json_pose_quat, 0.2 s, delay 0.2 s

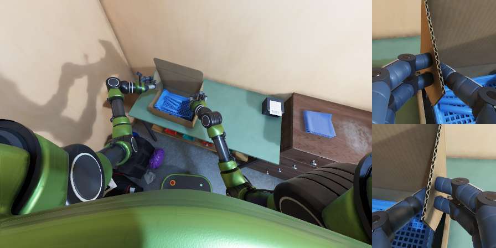R 606 -35 1003, 90 -6 -42, -7 -100 0, 0, tips 0 -8 144, 12 8 146, -12 5 146. L 696 251 1003, 78 -47 -42, -52 -85 0, 0, tips 0 8 145, 12 -8 145, -12 -6 146. Base. Camera 95 5 1661, 44 3 -90, 7 -100 0
{"right": {"position": [0.606, -0.035, 1.003], "rotation": [0.018, 0.843, -0.029, 0.538], "gripper": 0.000, "thumb": [0.000, -0.008, 0.144], "index": [0.012, 0.008, 0.146], "middle": [-0.012, 0.005, 0.146]}, "left": {"position": [0.696, 0.251, 1.003], "rotation": [0.145, 0.810, -0.228, 0.520], "gripper": 0.000, "thumb": [0.000, 0.008, 0.145], "index": [0.012, -0.008, 0.145], "middle": [-0.012, -0.006, 0.146]}, "base": [0.000, 0.000, 0.000]}

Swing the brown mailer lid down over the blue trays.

{"right": {"position": [0.559, -0.018, 0.949], "rotation": [0.016, 0.810, -0.025, 0.585], "thumb": [0.000, 0.011, 0.133], "index": [0.012, -0.012, 0.138], "middle": [-0.012, -0.009, 0.138]}, "left": {"position": [0.648, 0.263, 0.948], "rotation": [0.160, 0.779, -0.226, 0.563], "thumb": [0.000, -0.013, 0.132], "index": [0.012, 0.009, 0.138], "middle": [-0.012, 0.007, 0.140]}}
